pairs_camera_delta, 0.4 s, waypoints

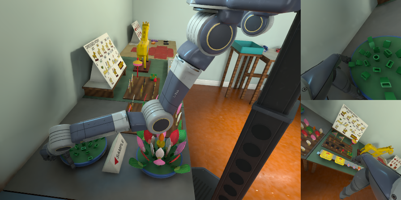R 371 -338 1097, -5 84 53, -94 -22 25, 96, tips 15 -12 123, 21 106 124, 4 106 125, -13 107 122, -28 104 102. L -356 240 689, -3 83 56, 82 34 -46, 96, tips 20 15 122, 28 -105 125, 6 -106 125, -10 -40 66, -22 -39 60. Base. Camera 604, 5 -85 -53

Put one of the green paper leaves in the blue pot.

R: position x=-1 y=+0 z=+0 rotation rx=+0.0 ry=+0.1 rz=-0.1 thumb thumb_x=+0 thumb_y=+0 thumb_z=+0 | L: position x=-2 y=-20 z=-18 rotation rx=+0.3 ry=-0.1 rz=-0.3 grip=-1 thumb thumb_x=+5 thumb_y=-8 thumb_z=+2 index index_x=-1 index_y=-2 index_z=-1 middle middle_x=+0 middle_y=+0 middle_z=+0 ring ring_x=+0 ring_y=+0 ring_z=+0 little little_x=+0 little_y=+0 little_z=+0 | base forward=+0 left=+0 turn_left=+0.0
